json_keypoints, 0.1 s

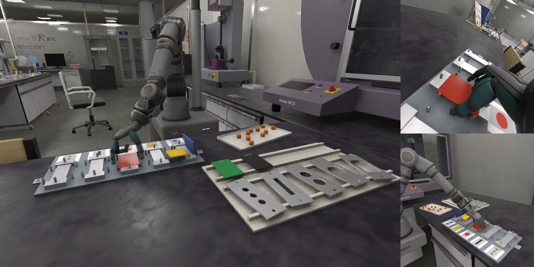R 445 -261 824, 35 0 -94, 1 -100 0, 47, tips 12 -2 104, 12 80 105, 5 36 62. Base. Camera 1055 -261 1112, -87 34 -35, 37 93 -1
{"arm": {"points": [403.1, -261.1, 936.7, 444.5, -227.3, 824.1, 445.0, -294.7, 824.3], "thumb": [12.4, -1.9, 104.5], "index": [12.1, 80.3, 105.5], "middle": [5.3, 36.1, 62.1]}, "base": [0.0, 0.0, 0.000]}

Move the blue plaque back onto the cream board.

{"arm": {"points": [403.0, -260.9, 959.5, 444.4, -226.9, 846.9, 444.9, -294.6, 847.0], "thumb": [12.4, -1.7, 104.5], "index": [12.2, 80.5, 105.4], "middle": [5.3, 36.3, 61.7]}, "base": [0.0, -0.2, 0.000]}
